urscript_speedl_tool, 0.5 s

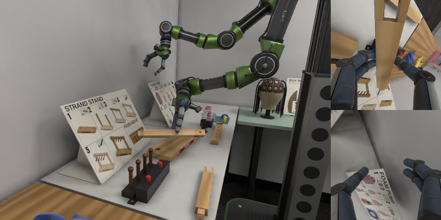R -80 83 1264, -57 82 5, -69 -51 51, 70, tips 0 -44 145, 12 43 147, -12 43 147. L 52 291 788, -19 80 -57, 8 -57 -82, 30, tips 0 23 144, 12 -24 146, -12 -24 146. Base. Camera 442, 1 25 97, 100 -3 0

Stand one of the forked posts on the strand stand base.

speedl(in_tool([0.000, 0.000, 0.000, 0.00, 0.00, 0.00]), a=5) # right
rq_move(112) # right
set_thumb([0.000, 0.000, 0.000]) # right
set_index([0.000, 0.000, 0.000]) # right
set_middle([0.000, 0.000, 0.000]) # right
speedl(in_tool([-0.073, -0.017, -0.049, -0.29, 0.13, 1.21]), a=5) # left
rq_move(224) # left
set_thumb([0.000, 0.000, 0.000]) # left
set_index([0.000, 0.000, 0.000]) # left
set_middle([0.000, 0.000, 0.000]) # left
set_base([0.000, 0.000, 0.000])
